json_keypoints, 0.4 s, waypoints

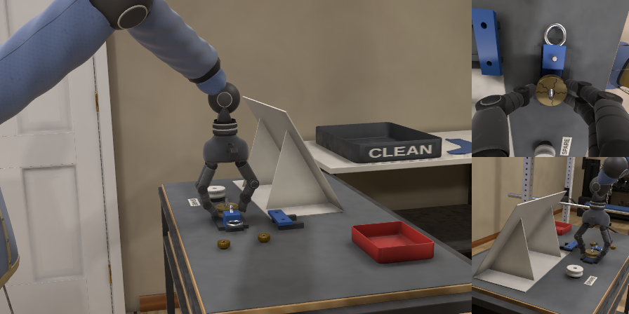R 701 117 56, 0 0 -100, -98 -20 0, 50, tips 0 -37 176, 15 36 178, -15 36 178. Camera 721 -1333 464, 0 98 -20, 100 -1 -3
{"arm": {"points": [701.4, 117.0, 175.6, 735.3, 123.6, 55.5, 666.5, 109.8, 55.8], "thumb": [0.0, -36.8, 176.5], "index": [15.2, 36.1, 178.2], "middle": [-15.2, 35.8, 177.9]}}

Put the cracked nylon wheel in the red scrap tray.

{"arm": {"points": [701.8, 117.0, 200.6, 728.2, 122.1, 80.4, 673.6, 111.3, 80.8], "thumb": [0.0, -28.8, 175.0], "index": [15.2, 29.1, 177.2], "middle": [-15.2, 29.8, 176.9]}}
